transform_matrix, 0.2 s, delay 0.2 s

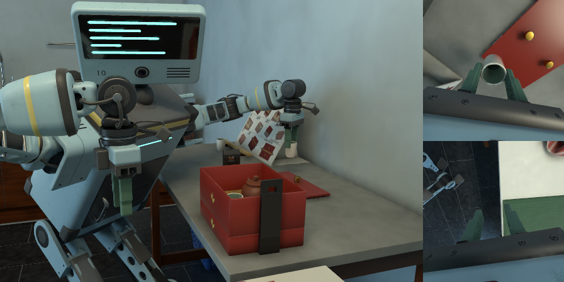R 411 -337 191, 1 0 -100, 88 -48 1, 41. L 369 563 135, 0 0 -100, -4 -100 0, 43. Base. Camera 955 -837 479, -55 81 -22, 83 56 1
right matrix: 0.479 0.878 0.012 0.411 0.878 -0.479 0.000 -0.337 0.006 0.010 -1.000 0.191; gripper: 0.041
left matrix: 0.999 -0.042 0.002 0.369 -0.042 -0.999 0.003 0.563 0.002 -0.003 -1.000 0.135; gripper: 0.043
base: 0.000 0.000 0.000

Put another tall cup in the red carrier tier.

right matrix: 0.479 0.878 0.012 0.411 0.878 -0.479 0.001 -0.337 0.006 0.010 -1.000 0.191
left matrix: 1.000 -0.021 -0.004 0.402 -0.021 -1.000 -0.005 0.480 -0.004 0.005 -1.000 0.166; gripper: 0.040
